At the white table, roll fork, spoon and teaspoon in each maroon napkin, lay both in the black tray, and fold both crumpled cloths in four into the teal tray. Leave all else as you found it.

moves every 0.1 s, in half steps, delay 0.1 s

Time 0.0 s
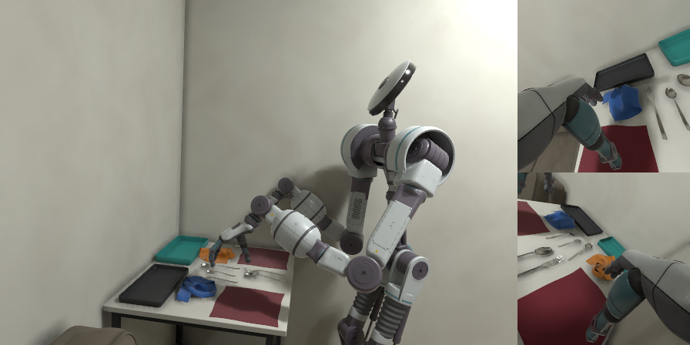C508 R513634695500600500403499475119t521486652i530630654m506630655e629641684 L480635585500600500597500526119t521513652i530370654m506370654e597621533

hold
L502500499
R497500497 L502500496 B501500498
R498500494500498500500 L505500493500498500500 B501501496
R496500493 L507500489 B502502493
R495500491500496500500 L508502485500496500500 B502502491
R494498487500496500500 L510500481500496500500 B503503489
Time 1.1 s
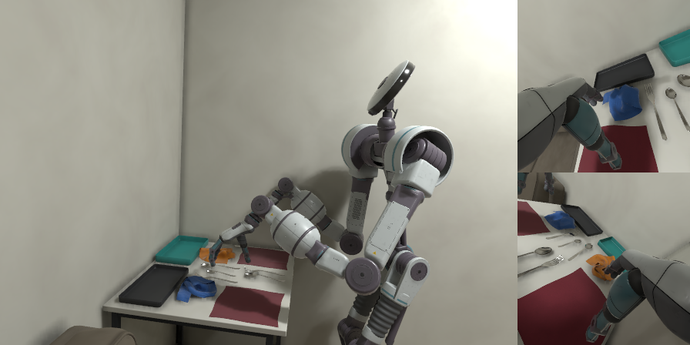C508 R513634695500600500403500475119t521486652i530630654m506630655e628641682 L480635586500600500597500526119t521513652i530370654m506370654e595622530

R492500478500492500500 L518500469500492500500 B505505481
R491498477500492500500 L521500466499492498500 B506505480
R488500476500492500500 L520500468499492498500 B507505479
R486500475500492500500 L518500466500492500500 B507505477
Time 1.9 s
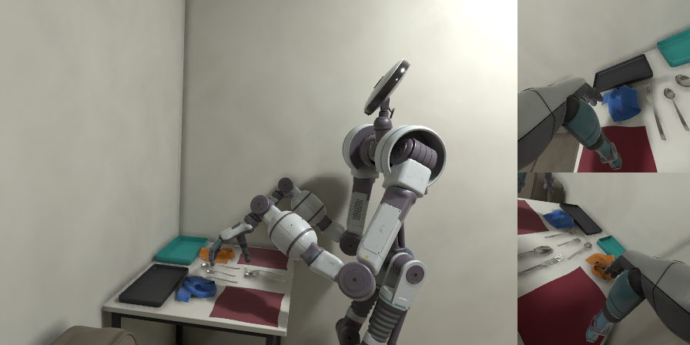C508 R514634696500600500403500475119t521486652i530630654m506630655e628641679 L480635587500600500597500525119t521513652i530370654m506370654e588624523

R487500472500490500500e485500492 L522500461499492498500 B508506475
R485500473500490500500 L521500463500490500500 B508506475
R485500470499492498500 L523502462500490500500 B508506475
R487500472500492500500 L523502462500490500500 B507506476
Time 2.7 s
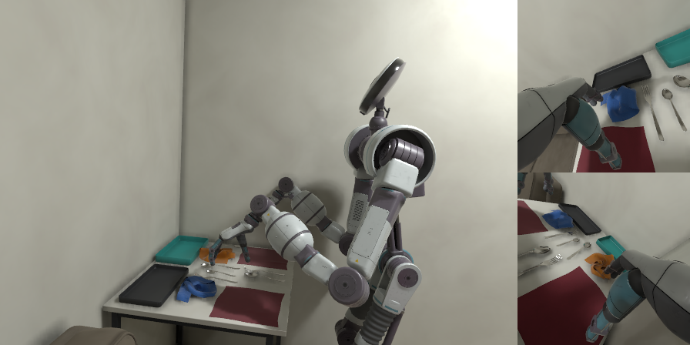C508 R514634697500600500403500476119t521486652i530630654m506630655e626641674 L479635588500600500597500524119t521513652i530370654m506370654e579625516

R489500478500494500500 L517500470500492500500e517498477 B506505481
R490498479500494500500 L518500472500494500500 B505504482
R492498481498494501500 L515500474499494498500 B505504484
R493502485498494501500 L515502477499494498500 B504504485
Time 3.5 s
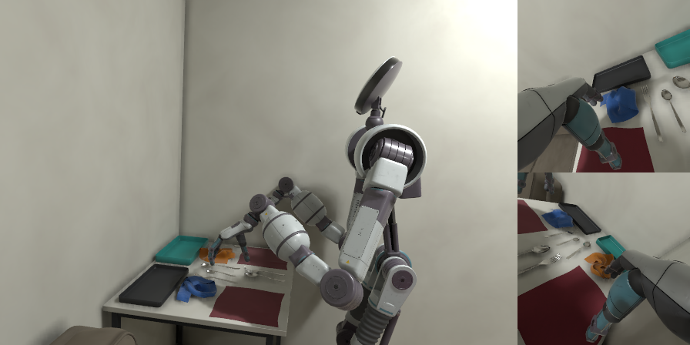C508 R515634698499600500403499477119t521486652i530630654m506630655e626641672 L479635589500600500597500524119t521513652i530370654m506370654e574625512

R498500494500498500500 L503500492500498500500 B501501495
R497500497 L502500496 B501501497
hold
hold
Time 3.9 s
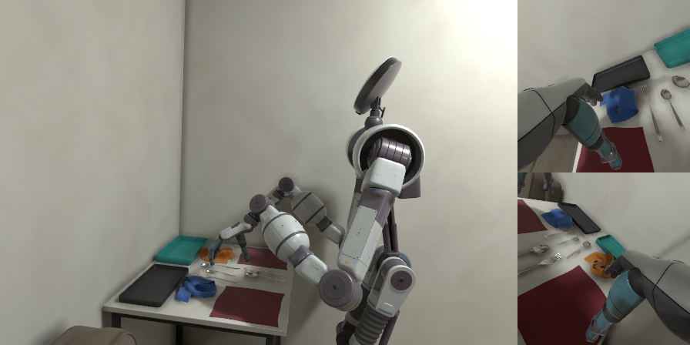C508 R515634698499600500403499477119t521486652i530630654m506630655e625641671 L479635589500600500597500523119t521513652i530370654m506370654e573625511

hold
hold
L508500506500508500500t500499500i500501500m500501500
L513500512500516500500t500496501i500503501
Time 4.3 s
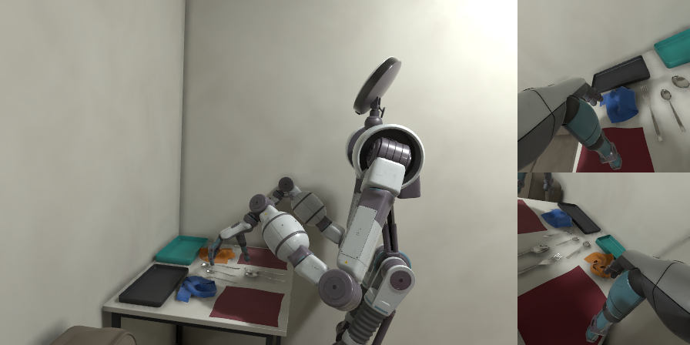C508 R515634698499600500403499477119t521486652i530630654m506630655e625641671 L479635589500600500597500523119t521513652i530370654m506370654e573625511

L518500519500522500500t500499500i500501500
L522502523500526500500t500497501i500503501m500504500
L525504526500530500500t500496501i500504501m500505500
L525502523502530499500t500494501i500506500m500505500
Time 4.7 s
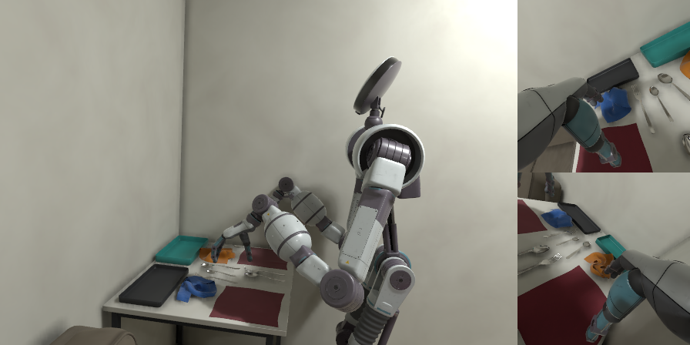C508 R515634698499600500403499477119t521486652i530630654m506630655e625641671 L483635593500600499600500506118t522511653i530373654m506372654e574624507

L524502522502530499500t500495500m500505500
L522504523502530499500t500496500i500503500m500505500
L524506525502530499500t500496500i500503500m500505500
L524506525502530499500m500501500
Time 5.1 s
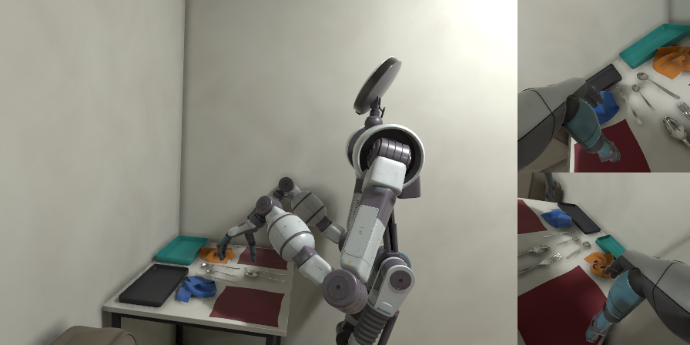C508 R515634698499600500403499477119t521486652i530630654m506630655e625641671 L488636598500600500599500484105t522504653i530379655m506379654e574622503

L524506522500528500500t500488501i500509501m500503500
L521506522501528502500t500498500i500501500m500503500
L521506522503530500500t500497500i500503500m500505500
L521508522502530499500t500499499i500501499m500505500
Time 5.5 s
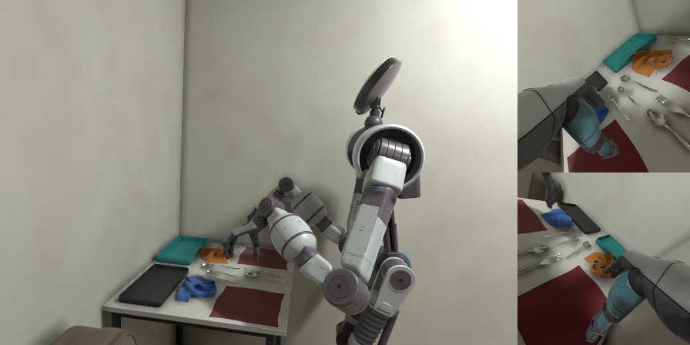C508 R515634698499600500403499477119t521486652i530630654m506630655e625641671 L493637603499600500593500464093t522497654i530385655m506382654e574620499

L521508522502530499500m500505500e489482478
L521508522502530499500t500497500i500504500m500505500
L521508519502530499500t499495500i500505500m500505500
L521508519502530499500i500505500m500505500
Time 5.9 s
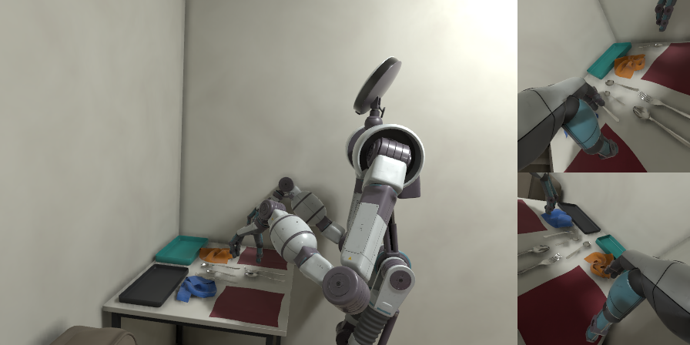C508 R515634698499600500403499477119t521486652i530630654m506630655e625641671 L498639608500600500581500442085t522494653i530389655m506389654e572616495

L520510520502530499500i500504500m500505500
L520510520500528500500t500496500i500505500m500505500
L520512520500528500500t500496500i500505500m500505500
L520510520502530499500t500496500i500505500m500505500
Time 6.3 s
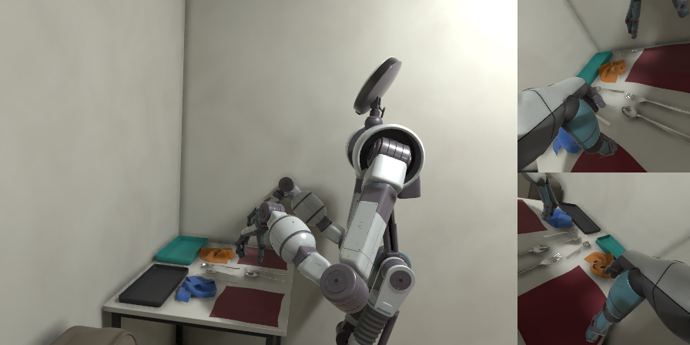C508 R515634698499600500403499477119t521486652i530630654m506630655e625641671 L501641612500600499569500428076t521490653i530394655m506394654e570614493

L518510519502530499500t500496500i500505500m500505500
L518512519502530499500t500496500i500505500m500505500
L517512517502530499500t500496500i500505500m500505500
L519512516502530499500t500496500i500505500m500505500
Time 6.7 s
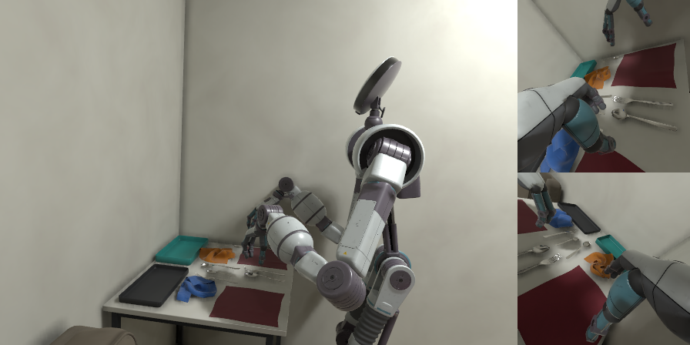C508 R515634698499600500403499477119t521486652i530630654m506630655e625641671 L505643616500600500552500415065t521486653i530400655m506400654e566611492

L520514517500530500500t500496500i500505500m500505500
L518514519500528500500t500496500i500505500m500505500
L517512520502528499500t500496500i500505500m500505500
L517514517502530499500t500496500i500505500m500505500
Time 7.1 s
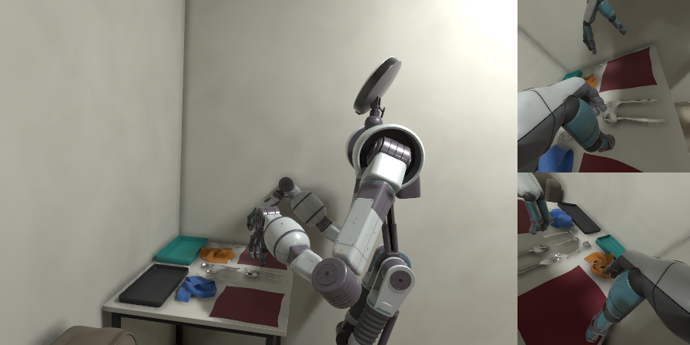C508 R515634698499600500403499477119t521486652i530630654m506630655e625641671 L509646619499600500533500405055t521481653i530406655m506406654e563610492

L516516515500530500500t500496500i500504500
L519518516500532500500t500496500i500504500m500504500
L517522517500532500500t500495500i500503500
L516524515500532497500t500495500i500504500m500504500
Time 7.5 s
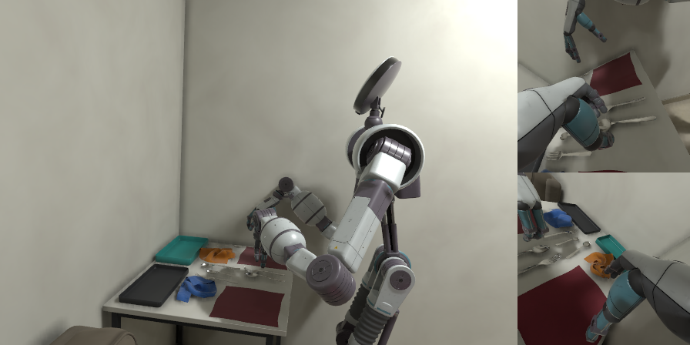C508 R515634698499600500403499477119t521486652i530630654m506630655e625641671 L513649623499600500510500401045t521477653i530411655m506411654e558608494

L514526514500530497500t500495500
L513526512500526500500t500495500i500503500m500503500
L511522509500522500500t500498500m500501500
L509516508500516500500t500493499i500505499m500503499
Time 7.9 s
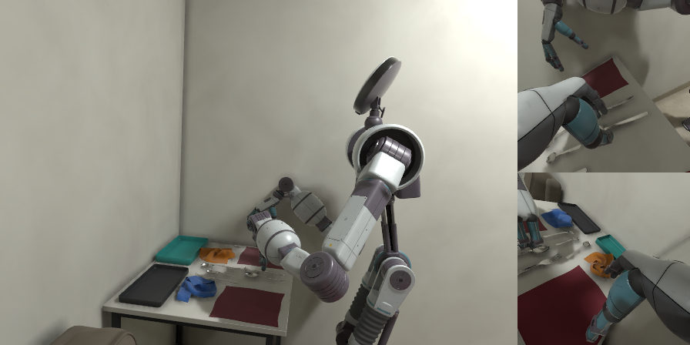C508 R515634698500600500403500477119t521486652i530630654m506630655e625641671 L516655626500600500490500401036t521471653i529415655m506415654e555608497

L503506503500508500500t500499500i500501500m499500500
Lt500498500i500501500m500501500
L500500500t500501500i500498500m500499500
hold
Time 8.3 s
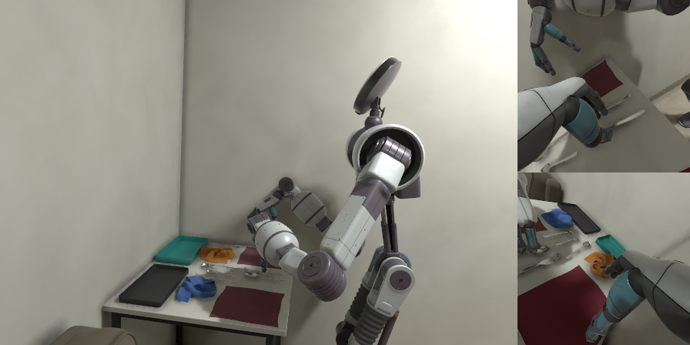C508 R515634698499600500403499477119t521486652i530630654m506630655e625641671 L516656626500600500484500401031t521468653i529417654m506416654e554608498

hold
hold
L499524498
L497546497
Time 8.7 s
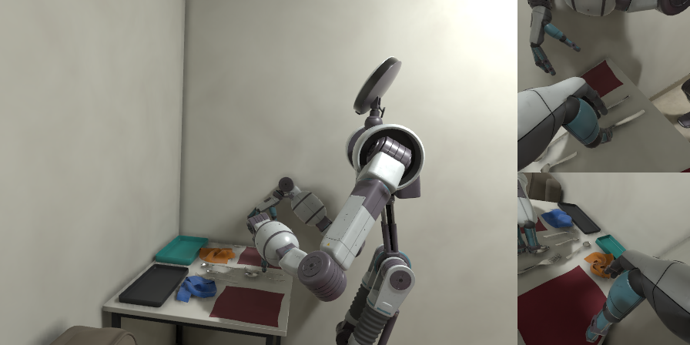C508 R515634698499600500403499477119t521486652i530630654m506630655e625641671 L516659626500600500484500401033t521468653i529416654m506416654e555609498

L500550497
L499534498
L500522500
L500514500
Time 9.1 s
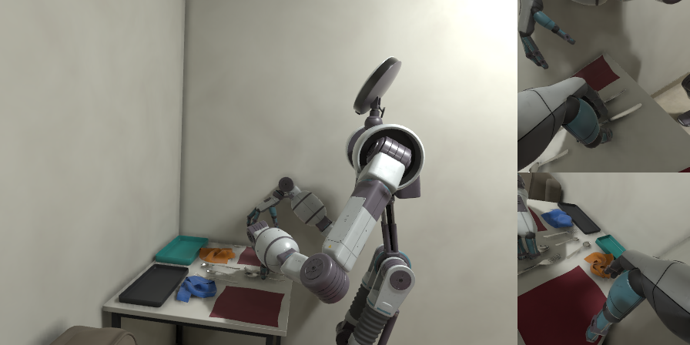C508 R515634698499600500403499477119t521486652i530630654m506630655e625641671 L516666626500600500484500401033t521468653i529416654m506416654e557610499

hold
L500502500
Lt500499500m500501500
Lt500496500i500503500m500504500
hold
Lt500496500i500503500m500504500
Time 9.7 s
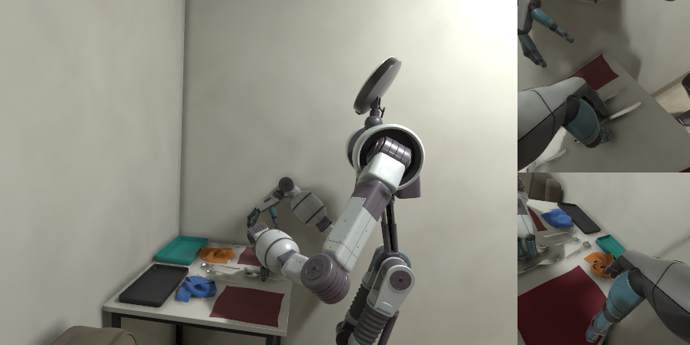C508 R515634698499600500403499477119t521486652i530630654m506630655e625641671 L516667626500600500484500401029t522466653i529417654m506418654e557611499

Lt500497500i500503500m500504500
Lt500497500i500503500m500504500
Lt500497500i500503500m500504500
Lt500497500i500503500m500504500
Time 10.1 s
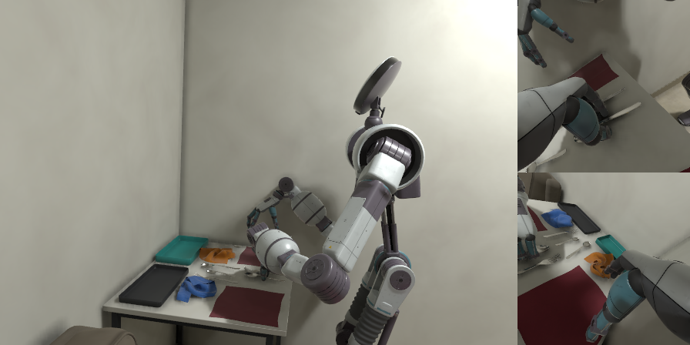C508 R515634698499600500403499477119t521486652i530630654m506630655e625641671 L516667626500600500484500401020t522462653i529421654m506423654e557611499

Lt500497500i500503500m500504500
Lt500497500i500503500m500504500
Lt500497500i500504500m500504500
Lt499497500m500504500
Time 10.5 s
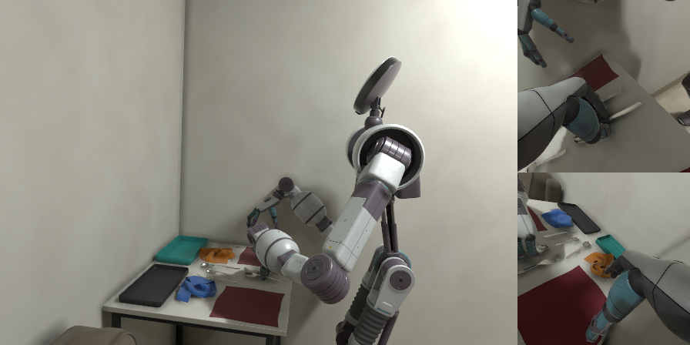C508 R515634698499600500403499477119t521486652i530630654m506630655e625641671 L516667626500600500484500401013t522459653i529424654m506427654e557611499

Lt499497500i500504500m500504500
Lt500496500i500504500m500504500
Lt500496500i500504500m500504500
Lt500496500i500504500m500504500
